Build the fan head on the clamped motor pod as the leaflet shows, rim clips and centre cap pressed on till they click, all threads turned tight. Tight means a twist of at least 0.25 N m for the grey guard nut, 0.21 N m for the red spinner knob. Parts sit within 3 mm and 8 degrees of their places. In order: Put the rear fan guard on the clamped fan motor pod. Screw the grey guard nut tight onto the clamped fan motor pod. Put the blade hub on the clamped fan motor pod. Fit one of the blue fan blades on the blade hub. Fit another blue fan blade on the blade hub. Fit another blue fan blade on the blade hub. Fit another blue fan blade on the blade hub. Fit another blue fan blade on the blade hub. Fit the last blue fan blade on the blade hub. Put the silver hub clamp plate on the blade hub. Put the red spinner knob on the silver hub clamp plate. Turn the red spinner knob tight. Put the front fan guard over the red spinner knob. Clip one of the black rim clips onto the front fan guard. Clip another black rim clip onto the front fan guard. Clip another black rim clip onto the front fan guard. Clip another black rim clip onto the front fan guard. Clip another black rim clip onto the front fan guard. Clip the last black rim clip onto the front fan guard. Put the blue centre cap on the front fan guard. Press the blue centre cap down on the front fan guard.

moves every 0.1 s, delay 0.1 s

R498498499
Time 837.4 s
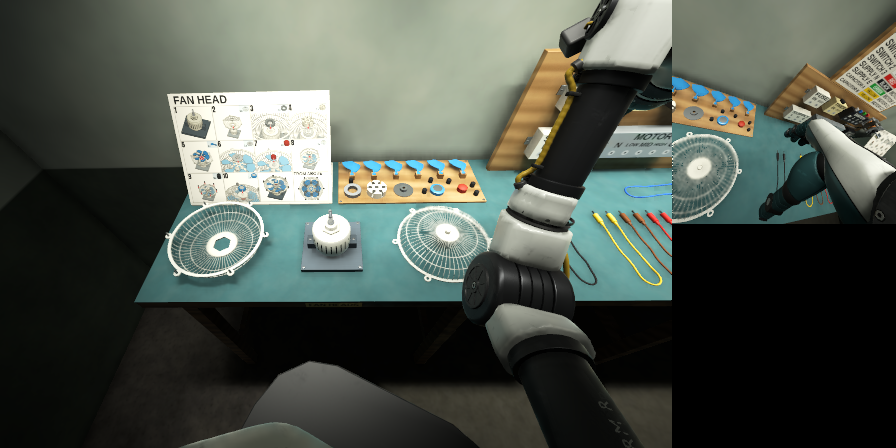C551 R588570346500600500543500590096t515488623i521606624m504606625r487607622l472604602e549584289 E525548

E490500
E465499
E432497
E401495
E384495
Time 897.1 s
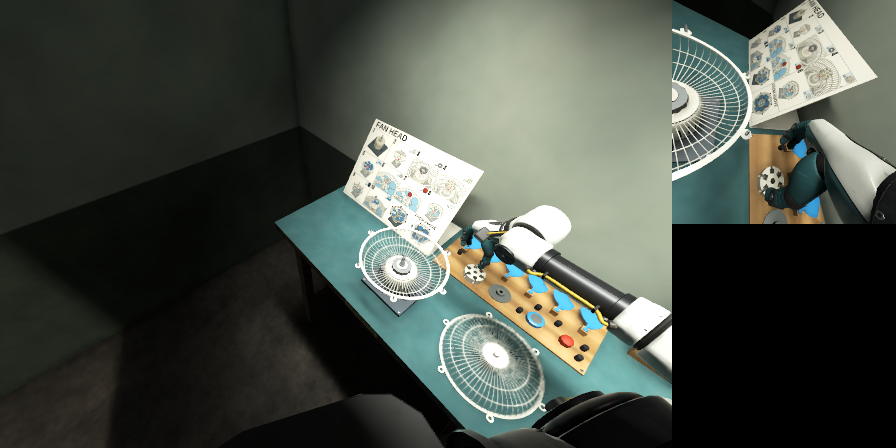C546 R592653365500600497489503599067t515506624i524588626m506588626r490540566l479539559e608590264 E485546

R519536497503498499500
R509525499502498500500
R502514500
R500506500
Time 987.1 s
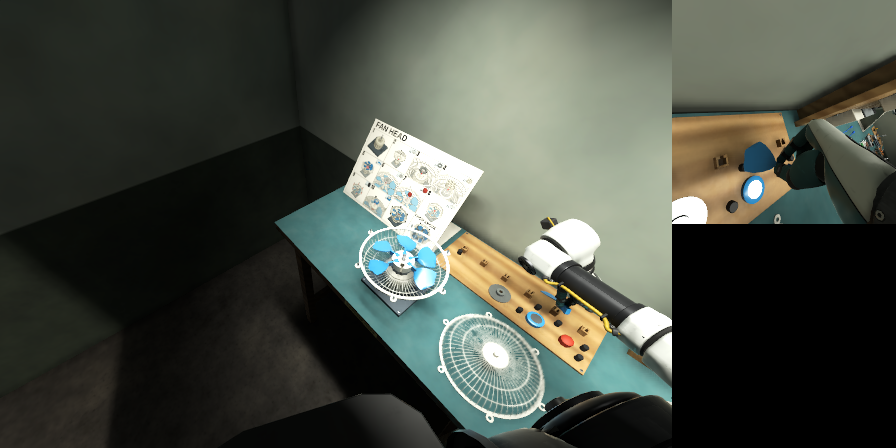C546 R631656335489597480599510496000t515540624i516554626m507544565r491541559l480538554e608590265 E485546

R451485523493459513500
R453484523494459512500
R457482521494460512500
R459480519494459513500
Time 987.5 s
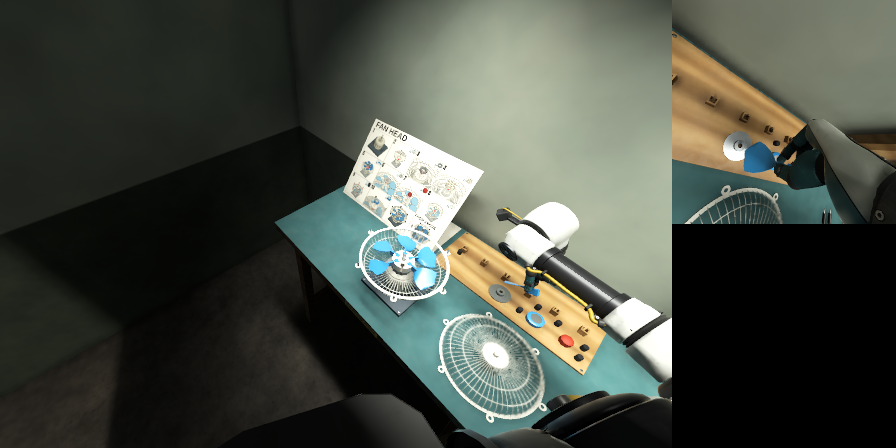C546 R612650344490593464583528548000t515540624i516554626m507544565r491541559l480538554e606592267 E485546

R462478515494460514500
R463477511494460515500
R463478506493462517500
R463478501493463518500
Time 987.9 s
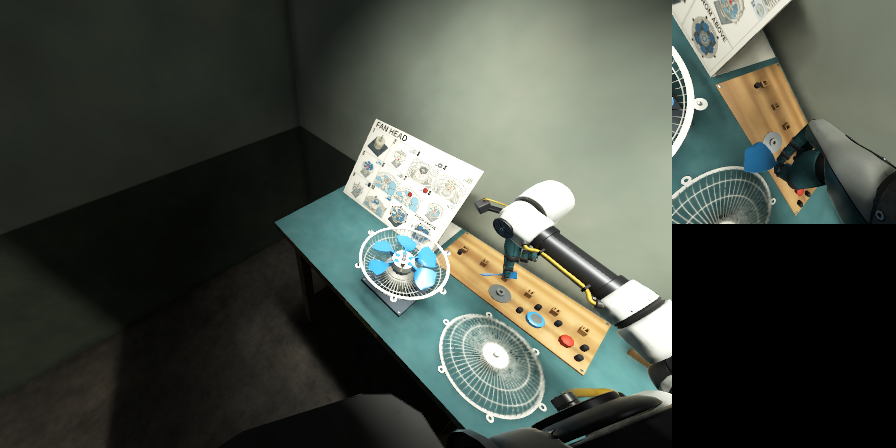C546 R597641348495587451537547580000t515540624i516554626m507544565r491541559l480538554e606590272 E485546

R460479498495463520500
R457480495496463522500
R453483494498464523500
R449486494501465524500
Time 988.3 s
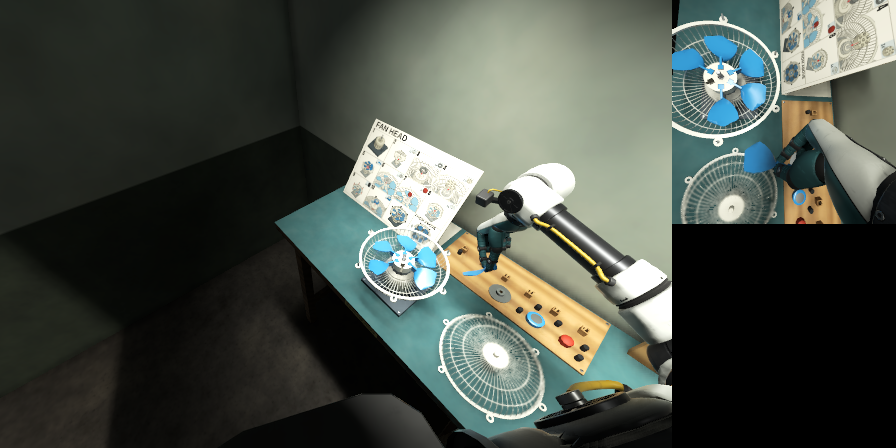C546 R580634346498583444478554581000t515540624i516554626m507544565r491541559l480538554e606588275 E485546

R444491497505466524500
R440497501509467523500
R437503507514469521500
R440508511517471519500
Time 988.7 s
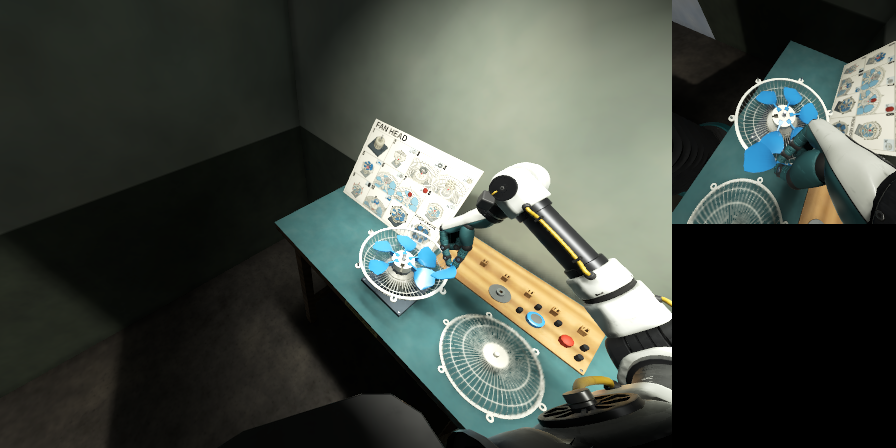C546 R557633347496589454429530564000t515540624i516554626m507544565r491541559l480538554e597599280 E485546

R446512512518472516500
R455516510517474513500
R470517506513480509500
R485515502508487505500
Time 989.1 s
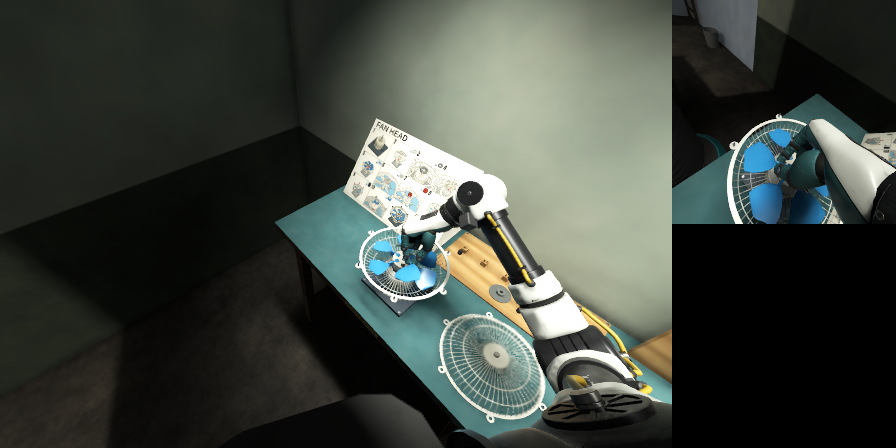C546 R539639352492596473407503538000t515540624i516554626m507544565r491541559l480538554e582612283 E485546

R495509499504493502500
R498504499502497501500
hold
hold
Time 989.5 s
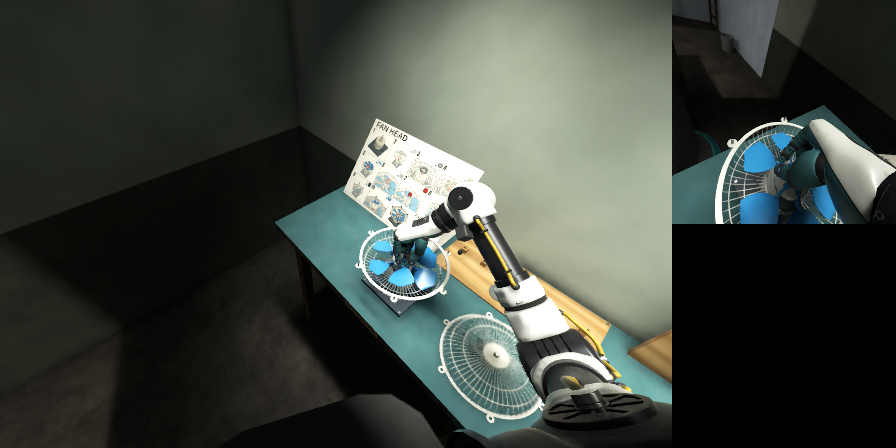C546 R537642353491597476405499532000t515540624i516554626m507544565r491541559l480538554e580614283 E485546

hold
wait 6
R499500498500502501500
R501501498499504504500
R502502498499504505500
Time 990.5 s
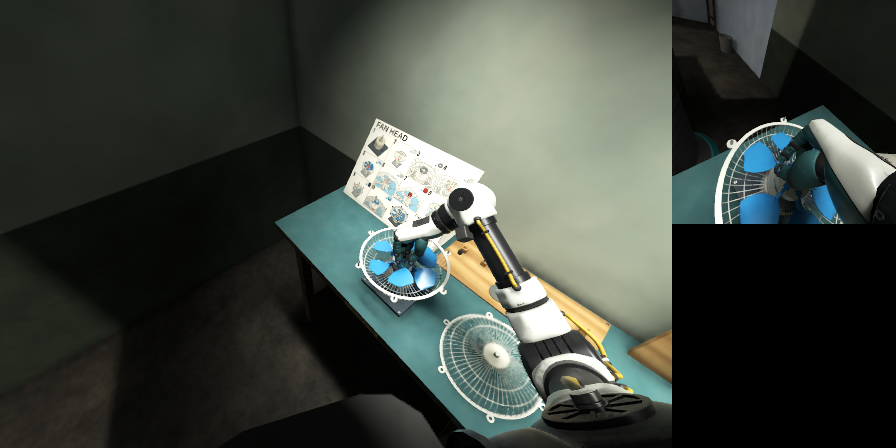C546 R538643352489596476406497534000t515540624i516554626m507544565r491541559l480538554e582613282 E485546

R502502498
R500501498500501501500
R498500498
R497500499
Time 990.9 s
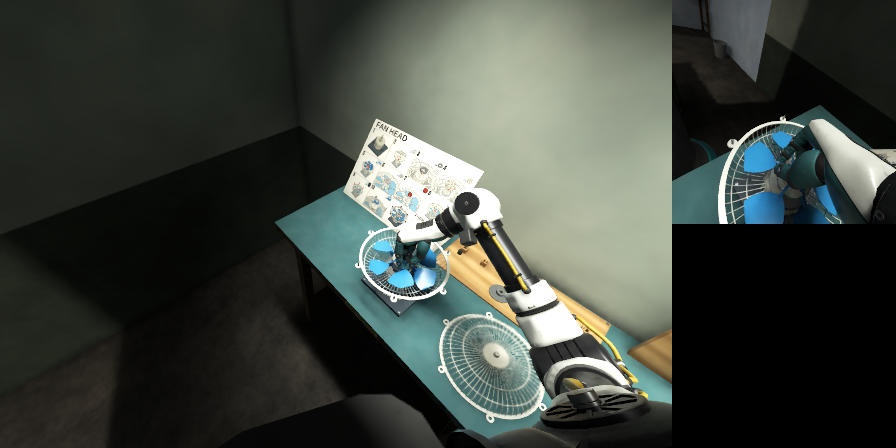C546 R538644352485596475407495536000t515540624i516554626m507544565r491541559l480538554e584613281 E485546

R497500500
R498499501
R500499501
R501499500
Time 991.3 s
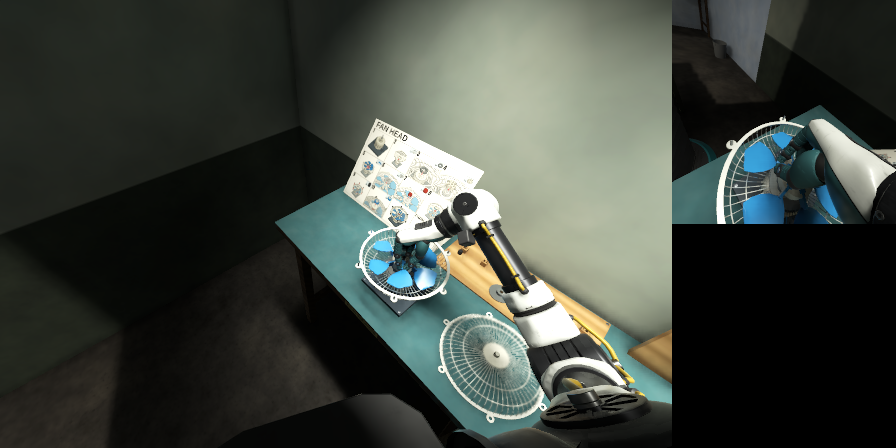C546 R538644352485596475407495536000t515540624i516554626m507544565r491541559l480538554e583613281 E485546

R501499499
R499499498
R498499497
R498500498
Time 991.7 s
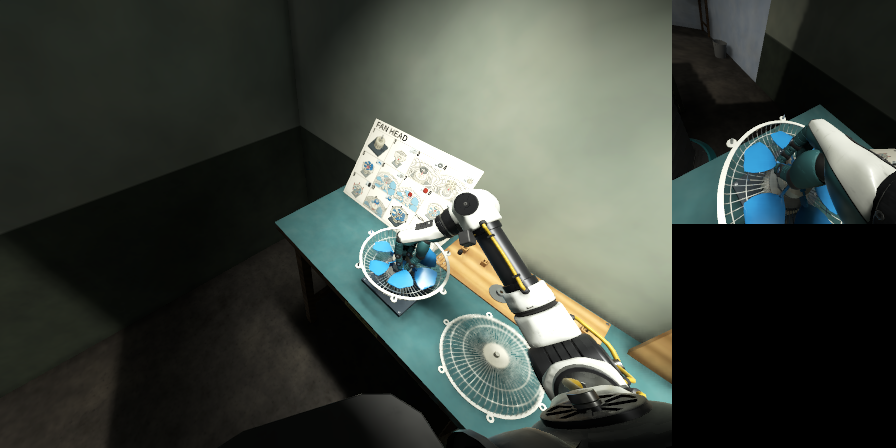C546 R538644352485596475407495536000t515540624i516554626m507544565r491541559l480538554e583613281 E485546

hold
R499501500
R499502500
R499503500
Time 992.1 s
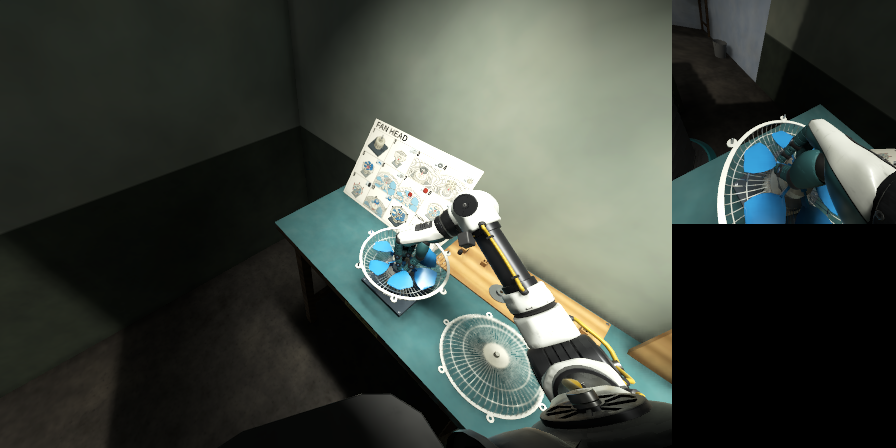C546 R538645352485596475407495536000t515540624i516554626m507544565r491541559l480538554e583613281 E485546

R499503499500501500500
R499503499
R499503499500502500500
R499502499
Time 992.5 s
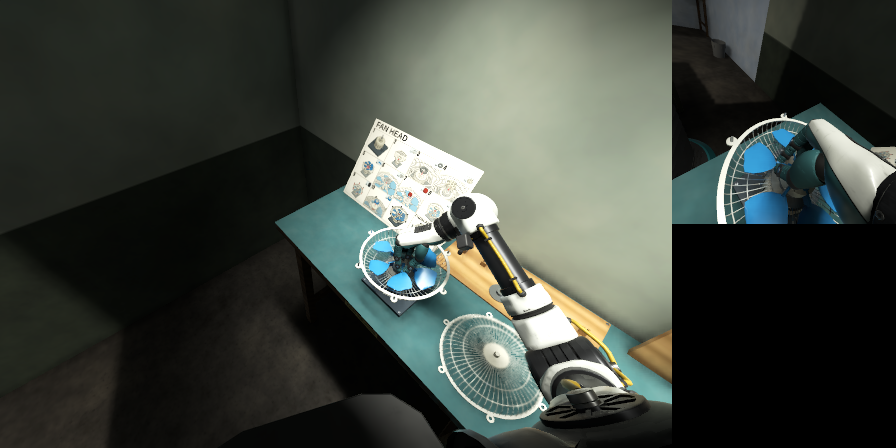C546 R538647352484596475408495538000t515540624i516554626m507544565r491541559l480538554e582614280 E485546

R499501499
R499500500
hold
R499499499
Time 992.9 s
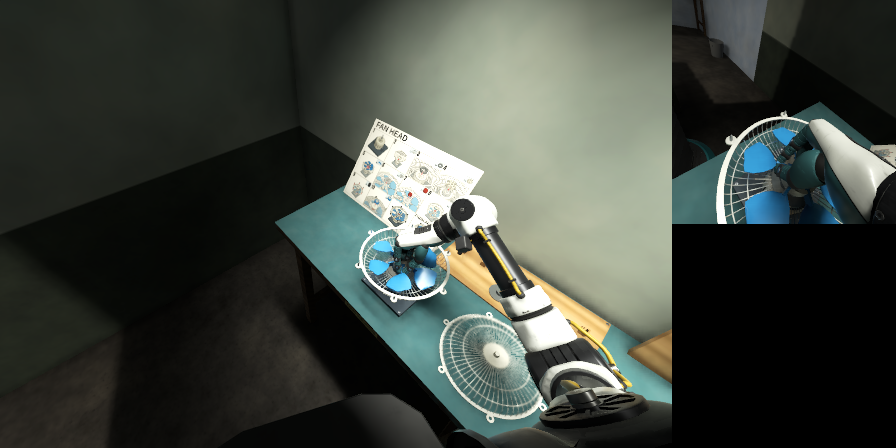C546 R538648352484596476408495538000t515540624i516554626m507544565r491541559l480538554e582614280 E485546

hold
hold
Rt501509497i501491497l499500500
Rt500503499i500497499l499500500
Rt500499500i500501500l501500500
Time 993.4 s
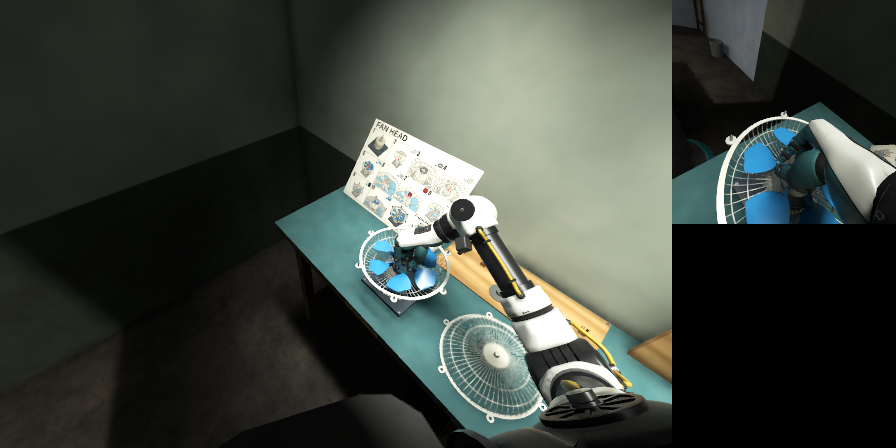C546 R538648352484596476408495538000t515540624i516554626m507544565r491541558l479538554e582614280 E485546

Rt500497500i500503500l501500500
Rt500495500i499505500
Rt501493500i499507499m500500504r500500502l500500503
Ri499505500m500500505
